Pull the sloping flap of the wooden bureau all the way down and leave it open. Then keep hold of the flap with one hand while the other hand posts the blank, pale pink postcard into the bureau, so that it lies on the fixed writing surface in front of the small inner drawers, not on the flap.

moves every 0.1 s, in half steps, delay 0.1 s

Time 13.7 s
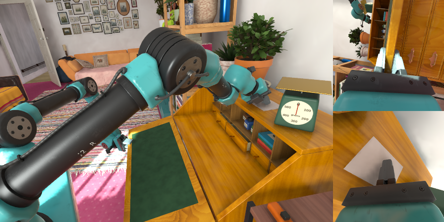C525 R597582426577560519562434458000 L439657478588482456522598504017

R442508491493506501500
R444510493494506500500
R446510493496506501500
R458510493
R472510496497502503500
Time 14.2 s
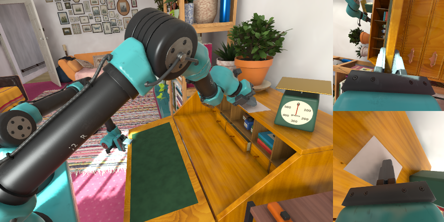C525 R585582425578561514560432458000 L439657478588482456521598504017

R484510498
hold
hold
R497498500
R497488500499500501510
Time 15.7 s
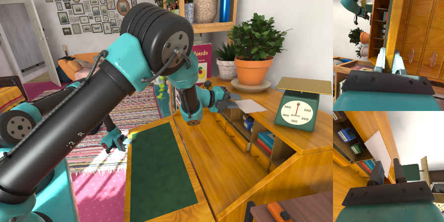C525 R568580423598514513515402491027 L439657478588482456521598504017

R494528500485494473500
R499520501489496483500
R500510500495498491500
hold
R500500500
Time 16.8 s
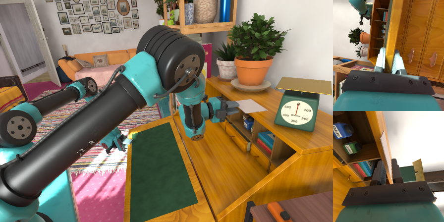C525 R571585424599501516501400500018 L439657478588482456521598504017

R527500505
R518500502500500500482
R511500500
hold
hold
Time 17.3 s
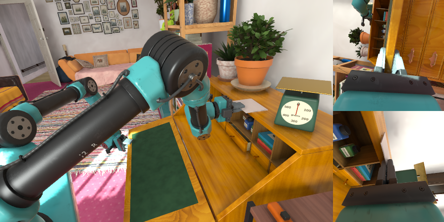C525 R575585424599501516501400500000 L439657478588482456521598504017

hold
R492496500
R482494498
R459492494
R438494490500500503500
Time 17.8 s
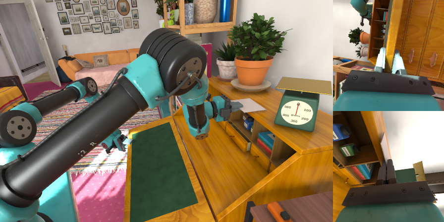C525 R569584423599501516501400500000 L439657478588482456521598504017

R420498488498500504500
R417504488498500507500
R432522489498500516500
R456538492496502523500
R477556496495502530500
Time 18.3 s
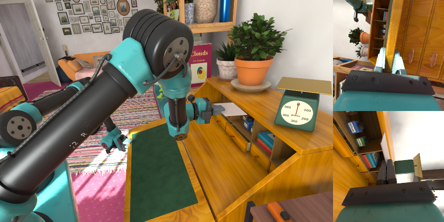C525 R552588421598512515512401502000 L439657478588482456521598504017

R490568501493500534500
R503576500493500534500
R508582500495500535500
R510586502495500535500
R510588502495500535500
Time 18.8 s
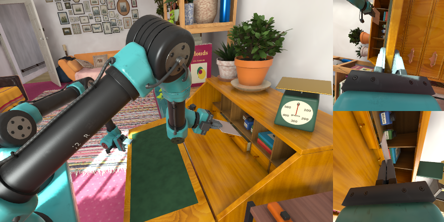C525 R552609421589544514543410507000 L439657478588482456521598504017

R510586502495500532500
R508580503495500530500
R504564502496500523500
R503548500498500513500
R503530500500500506500
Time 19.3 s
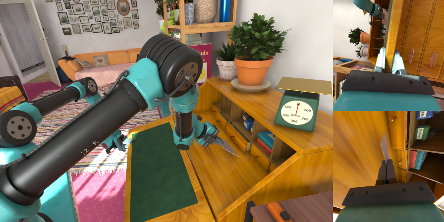C525 R554628421576563512563423510000 L439657478588482456521598504017

R500518500
hold
hold
hold
R500500500500500500526
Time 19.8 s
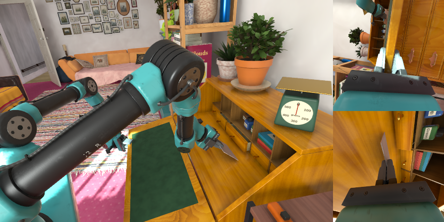C525 R554631421576564512563423510001 L439657478588482456521598504017

R500502500
hold
R503504500
R507516502
R510526502
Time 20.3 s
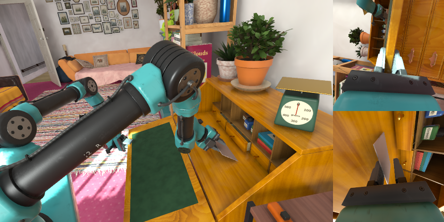C525 R555633421576564512563423510027 L439657478588482456521598504017

R507530502
R500526500
R483518497
R465508495500498500507
R452490493
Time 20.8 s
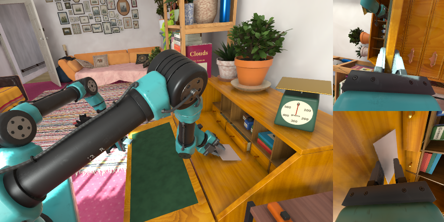C525 R550638421576564512563423510033 L439657478588482456521598504017

R451476491500500500511
R445454491
R445436491
R455442493
R472462496
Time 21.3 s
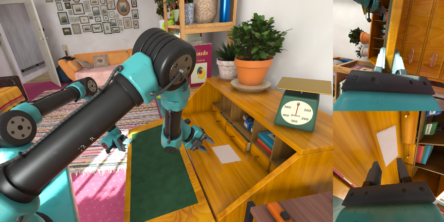C525 R538626419576564512563423510040 L439657478588482456521598504017

R486480497
R496494498
hold
hold
L500500500500500500500
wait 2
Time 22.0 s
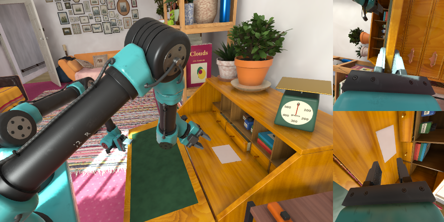C525 R536623418576564512563423510040 L439657478588482456521598504017

hold
L500500500500500500525
hold
hold
hold
hold
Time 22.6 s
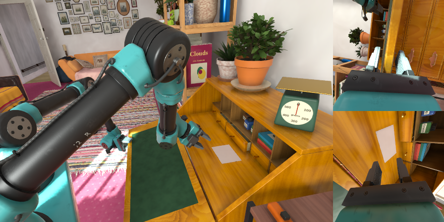C525 R536623418576564512563423510040 L439657478588482456521598504042

hold
hold
L490502504
L477506508499502501508
L461508517
L448506527500500500514
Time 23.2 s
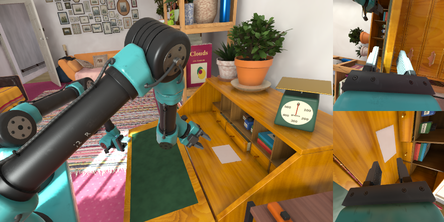C525 R536623418576564512563423510040 L434659480588483456521598503050

L442494532500500500500
L442480532
L454476524
L468478516
L484486507
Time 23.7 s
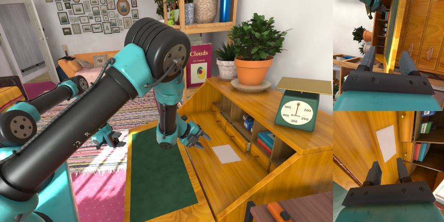C525 R536623418576564512563423510040 L421654487588483456521598503059

L496494501
hold
L500500500
hold
hold
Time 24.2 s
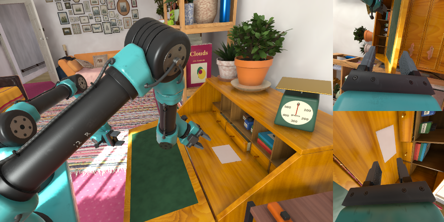C525 R536623418576564512563423510040 L420654487588483456521598503059

hold
hold
hold
hold
hold
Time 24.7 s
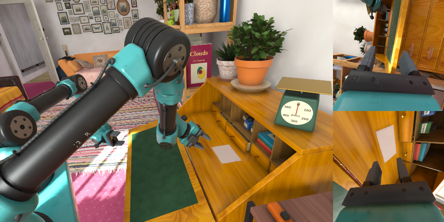C525 R536623418576564512563423510040 L420654487588483456521598503059

done
